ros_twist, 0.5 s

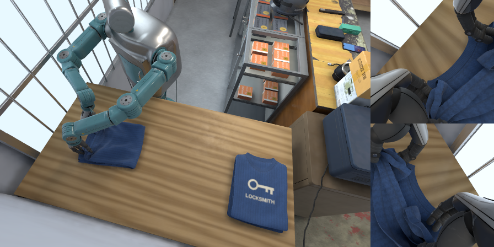R 513 59 42, -26 28 -92, 75 -54 -38, 35, tips 15 22 124, 21 73 125, 4 70 125. L 655 152 43, -12 39 -91, -49 78 40, 34, tips 15 -21 124, 21 -71 126, 4 -70 125. Base. Camera 633 774 1045, -40 -28 -87, -64 77 4

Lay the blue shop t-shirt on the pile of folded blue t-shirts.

right_twist: {linear: {x: 0.006, y: -0.011, z: 0.006}, angular: {x: -0.09, y: -0.12, z: -0.02}}
right_gripper: {position: 0.042}
right_thumb: {thumb_x: 0.000, thumb_y: 0.009, thumb_z: 0.000}
right_index: {index_x: 0.000, index_y: -0.010, index_z: 0.002}
right_middle: {middle_x: 0.000, middle_y: 0.000, middle_z: 0.000}
left_twist: {linear: {x: 0.008, y: -0.010, z: 0.004}, angular: {x: -0.14, y: -0.07, z: -0.01}}
left_gripper: {position: 0.043}
left_thumb: {thumb_x: 0.001, thumb_y: -0.005, thumb_z: 0.001}
left_index: {index_x: 0.000, index_y: 0.007, index_z: 0.002}
left_middle: {middle_x: 0.000, middle_y: 0.000, middle_z: 0.000}
cmd_vel: {linear: {x: 0.000, y: 0.000}, angular: {z: 0.000}}
